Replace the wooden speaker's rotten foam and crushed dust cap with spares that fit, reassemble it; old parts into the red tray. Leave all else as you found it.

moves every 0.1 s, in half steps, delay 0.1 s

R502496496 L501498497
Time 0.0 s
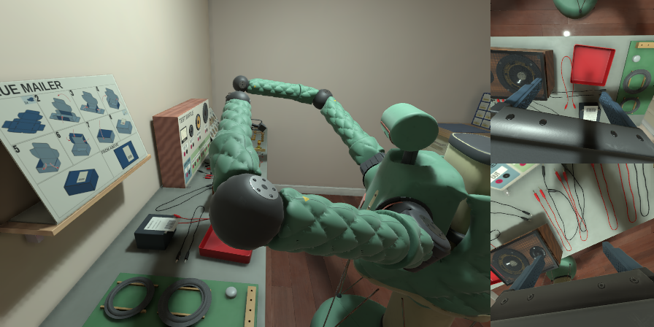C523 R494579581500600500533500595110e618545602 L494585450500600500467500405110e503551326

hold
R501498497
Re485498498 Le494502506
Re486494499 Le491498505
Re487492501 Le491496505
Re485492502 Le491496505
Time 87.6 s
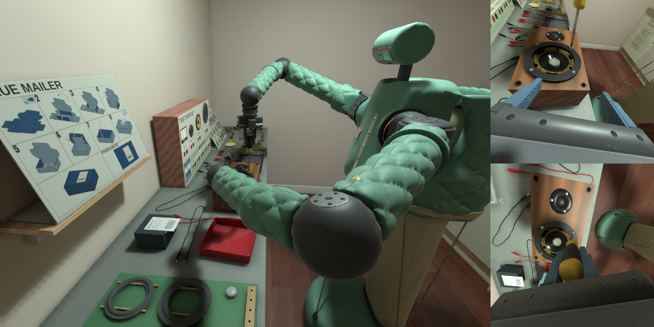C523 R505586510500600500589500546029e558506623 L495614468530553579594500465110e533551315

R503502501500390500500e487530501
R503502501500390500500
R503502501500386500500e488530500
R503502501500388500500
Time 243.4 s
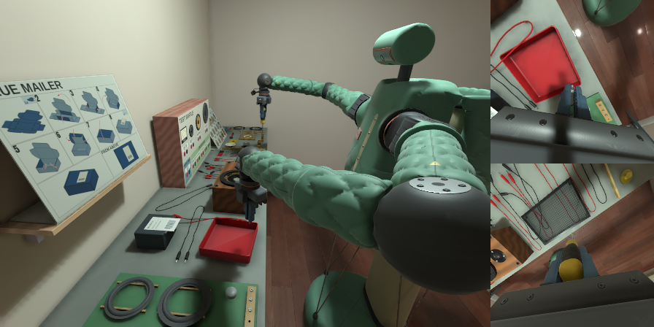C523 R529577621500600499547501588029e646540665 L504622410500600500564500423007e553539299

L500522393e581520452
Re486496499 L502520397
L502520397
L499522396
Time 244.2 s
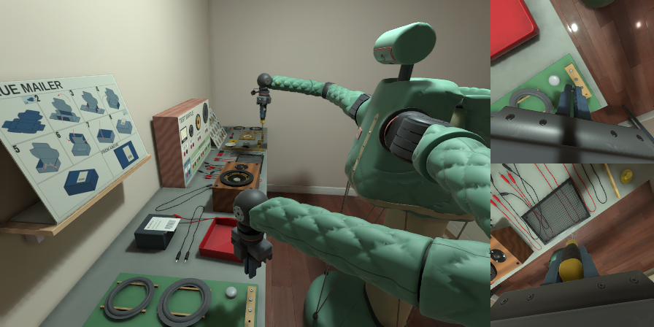C523 R529577620500600499547501588029e646540665 L504632364500600500564500423007e592549280

L500546421
L501560446
L502552471
L500532488
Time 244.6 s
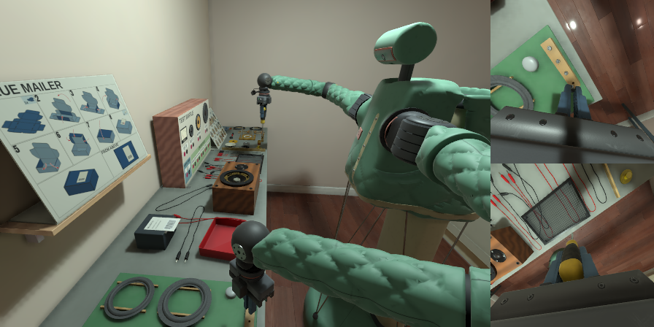C523 R529577620500600499547501588029e646540665 L503644348500600500564500423007e602552278

L501514497
hold
hold
hold
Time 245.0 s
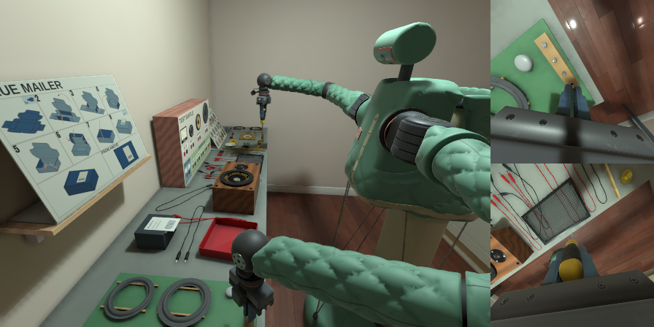C523 R529577620500600499547501588029e646540665 L503646347500600500564500423007e601552278

hold
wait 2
L501496502
hold
hold
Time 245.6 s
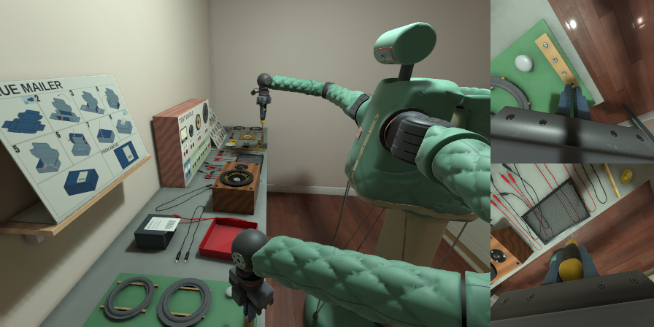C523 R529577620500600499547501588029e646540665 L503646348500600500564500423007e601552278

L503498501
hold
L502500499
L502504499
L503506501
L503508501
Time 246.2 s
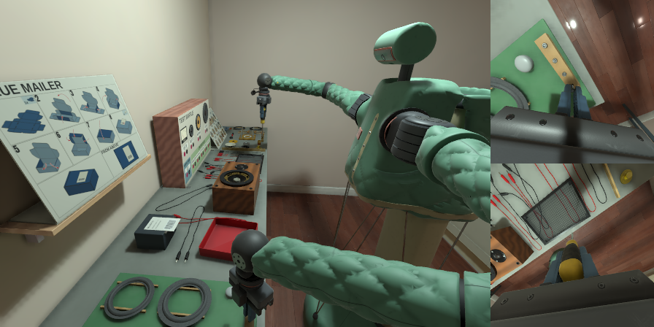C523 R529577620500600499547501588029e646540665 L503647348500600500564500423007e601552278

L502508499
L502508499
L502510499
L503510501
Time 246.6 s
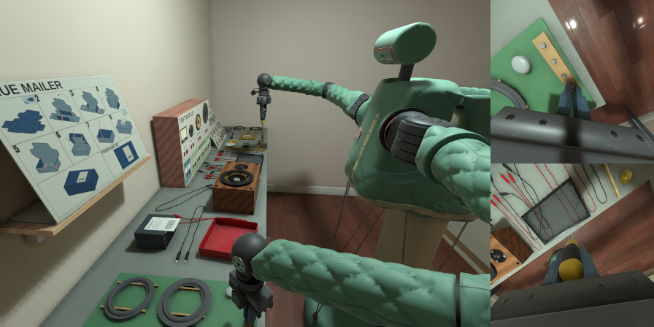C523 R529577620500600499547501588029e646540665 L503650348500600500564500423007e600552278

L503508501
hold
L502500499500500500510
hold
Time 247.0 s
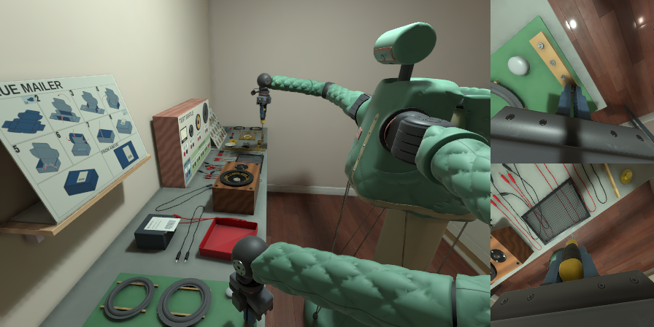C523 R529577620500600499547501588029e646540665 L503652348500600500564500423007e599552278

hold
hold
hold
hold
L502484499
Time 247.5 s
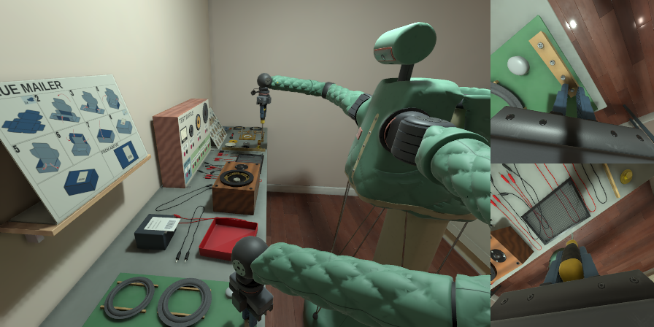C523 R529577620500600499547501588029e646540665 L503652348500600500564500423017e599552278

L501468502500500500513
L502444508
L503428521
L503440556500496500500
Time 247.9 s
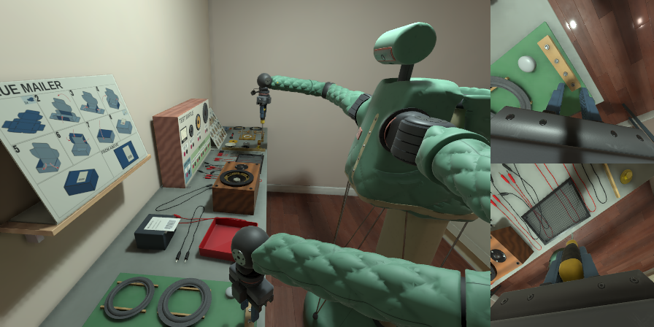C523 R529577620500600499547501588029e646540665 L503643349500600500564500423030e601552278

L501460588500494500500e435488513
Re493492500 L503470603500494500500e420480522
Re492494498 L502472606500492500500e415478525
L504472605500492500500e411480530
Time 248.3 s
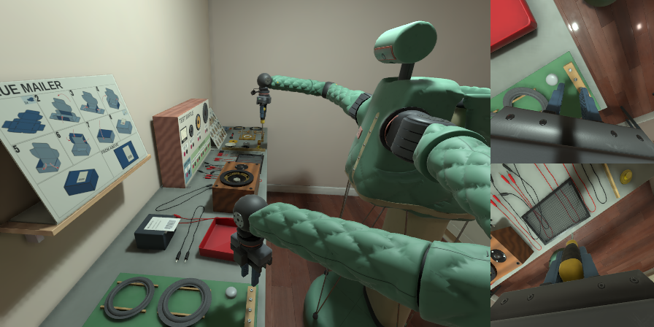C523 R529577620500600499547501588029e646539666 L504634368500600500567500426030e592549280

Re491506501 L506472604500494500500e408480533
L507472603500494500500e407480539
L506474604502494499500e404480545
L502472606503494501500e402474551
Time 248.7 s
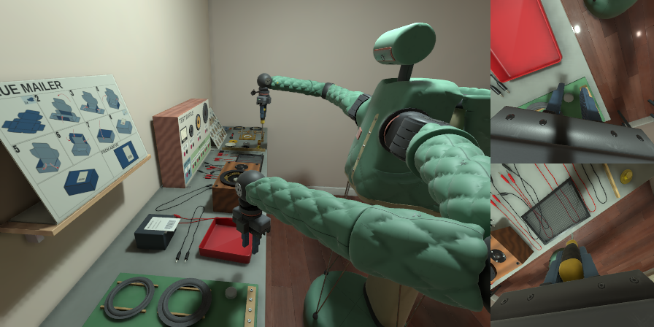C523 R529577620500600499547501588029e646541666 L504628394500600499572500430030e568544289

L503474603501494502500
L505474602500494500500
L504474600502492499500
L505472602502492499500e407476574
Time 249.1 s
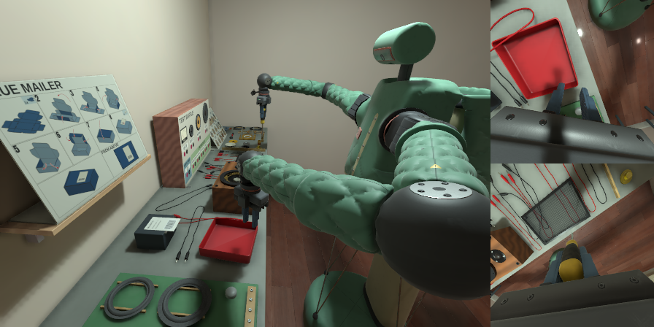C523 R529577621500600499547501588029e646541666 L505623414500600499574500433030e553540299

L506474604500494500500e404474585
L503474603501494502500e410478588
L505476602503492501500e419482587
L505480602502492499500e421486594
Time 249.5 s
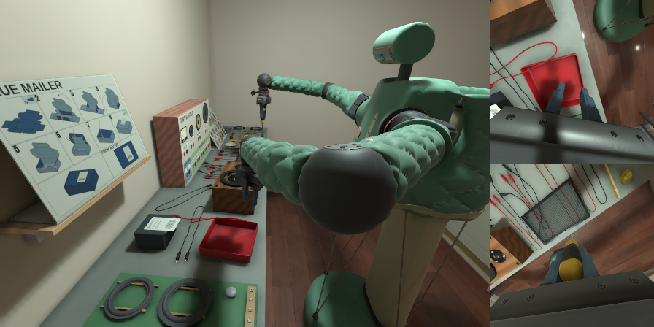C523 R529577621500600499547501588029e646540666 L505618438500600500578500438030e534534315

L505486602500492500500e423488597
L504492605501492502500e425494605
L503500603501490502500e431500608
L504502605502488499500e436504612
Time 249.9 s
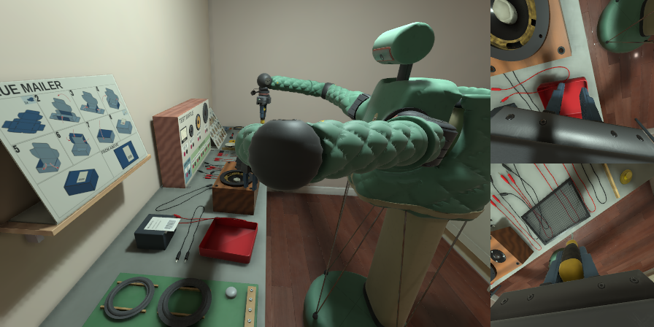C523 R529577621500600499547501588029e646541666 L506616464500600499583500444030e514531342

L504504605502488499500e442504611
L505504595501490502500
L504504581501492502500
L502500559503494501500
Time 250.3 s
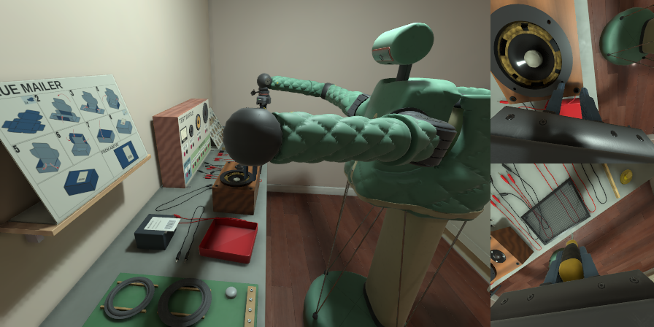C523 R529577621500600499547501588029e646541666 L506618486500600499587500451030e504531364

L503498533502496499500
L503498512
L502498503
L502498499501500502500
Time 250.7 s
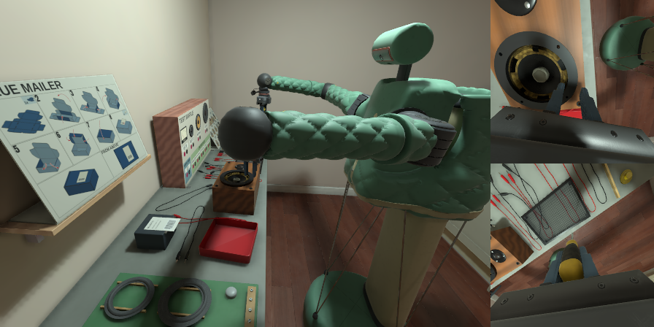C523 R529577620500600499547501588029e646541665 L506618491500600500588500452030e502532368

hold
hold
hold
hold
L501498495
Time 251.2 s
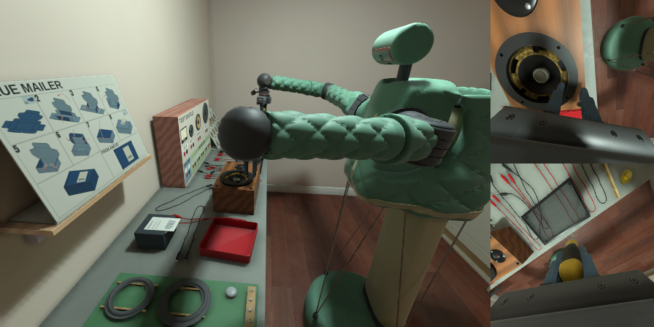C523 R529577621500600499547501588029e646541666 L506618491500600500588500452030e502532368

L503498494
hold
hold
hold
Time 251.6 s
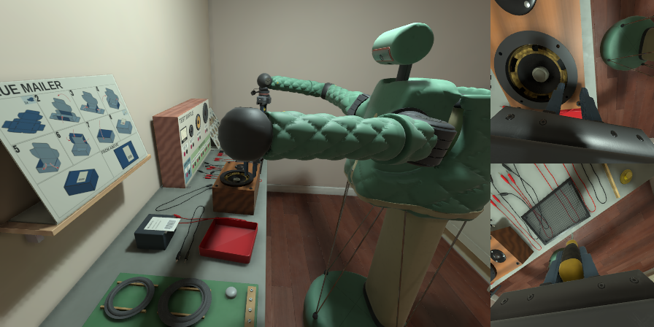C523 R529577621500600499547501588029e646541666 L506618491500600500588500452030e502532368

L501508497
L501520497
L501526497
L501524497
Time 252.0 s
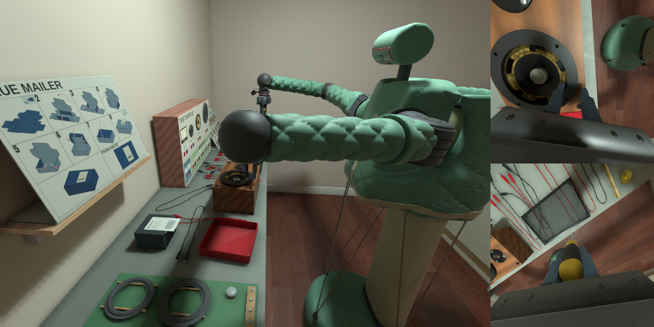C523 R529577621500600499547501588029e646541666 L506621491500600500588500452030e502533368

L501514497
hold
hold
L503496498500500500470
hold
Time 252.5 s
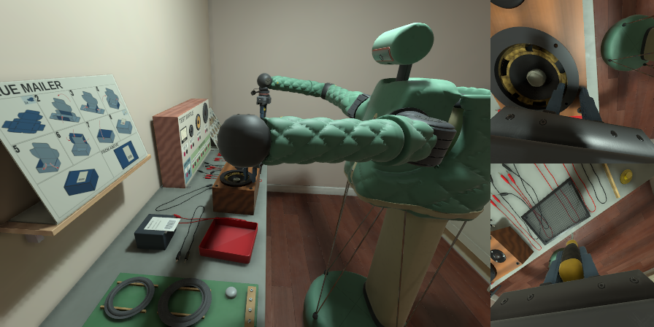C523 R529577621500600499547501588029e646541666 L506624490500600500588500452030e501536368

L501498497
hold
hold
hold
L502492499e497496511
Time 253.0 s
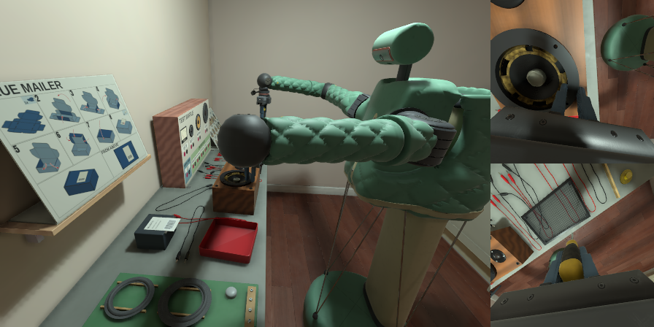C523 R529577621500600499547501588029e646541666 L506624490500600500588500452020e501536368

L502482499
L504476514
L507478540
L511484566
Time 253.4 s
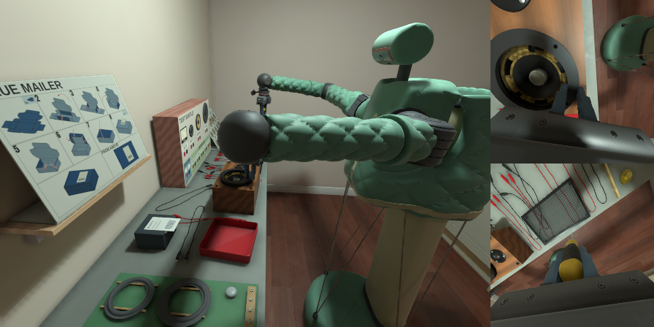C523 R529577621500600499547501588029e646541666 L506621492500600500588500452020e501533370

L515492584503500501500e478504588
L517496595e478508597
L518496596e481508602
L516496590503500501500
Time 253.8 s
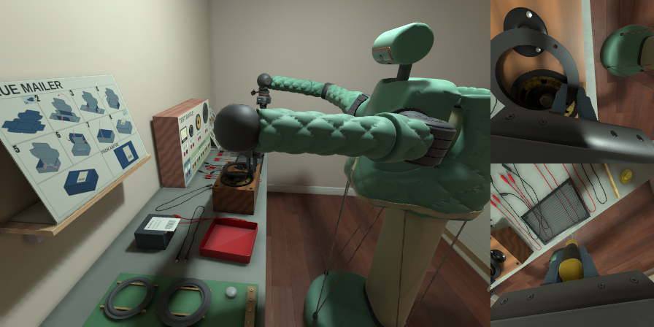C523 R529577621500600499547501588029e646540666 L509620512500600500588500452020e496533392

L517496588
L515504568
L509514539
L504520519
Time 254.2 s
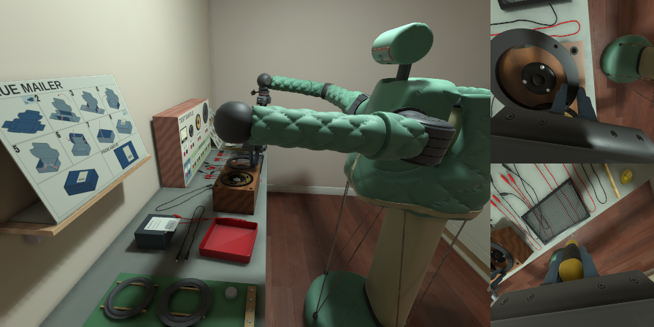C523 R529577621500600499547501588029e646540665 L512620528500600501588500452020e495535406

L500518504
L502512499502500499510
L503504498502500499508
hold
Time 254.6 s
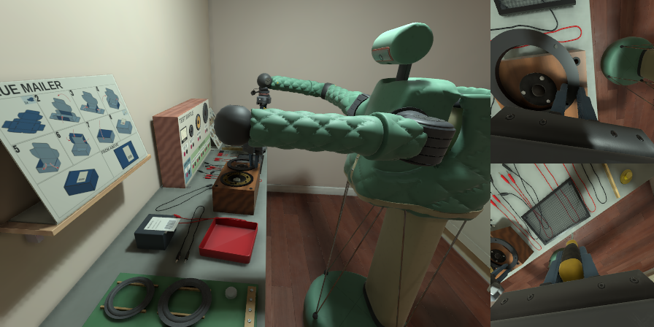C523 R529577620500600499547501588029e646540665 L512624531500600502588501452024e495538409

hold
hold
hold
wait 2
L501486497
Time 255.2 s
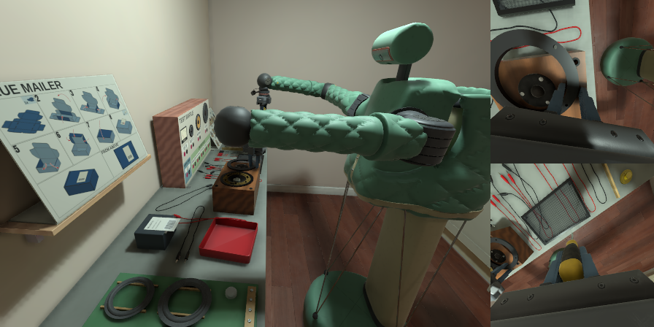C523 R529577621500600499547501588029e646540666 L512625531501600502588500452028e495538408

L499476494500502500531
L488472477498508501500
L475476457498516501500e502488468
L460484436500524500500e504492444
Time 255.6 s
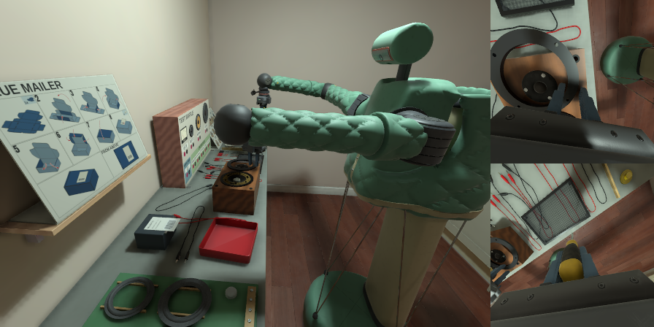C523 R529577621500600499547501588029e646540666 L511621529500600501587500450036e495536406

L451494422500528500500
L447500415498530501500
L449502418498532501500
L453502428498530501500
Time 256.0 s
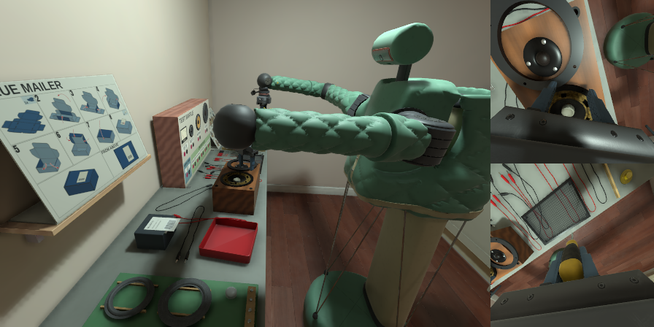C523 R529577620500600499547501588029e646541666 L499620511500600501573500431059e497535386

L462500439498524501500
L473498455498516501500
L484498472500510500500
L493498488
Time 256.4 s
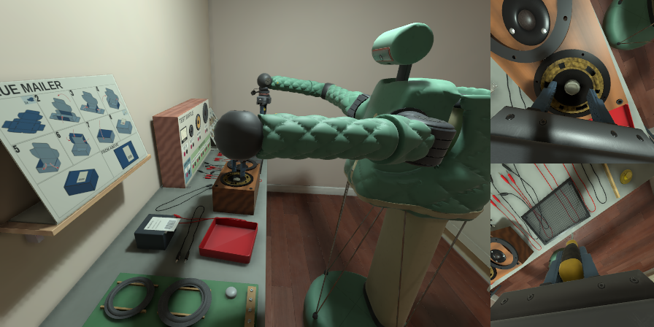C523 R529577621500600499547501588029e646541666 L492620500500600500561500421059e499535377

hold
hold
hold
L502496496
hold
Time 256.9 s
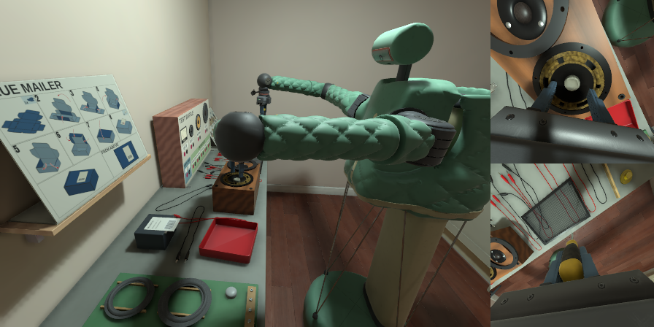C523 R529577621500600499547501588029e646541666 L491621499500600500560500420059e499536376

hold
L503496498
hold
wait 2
L502504499e496502516
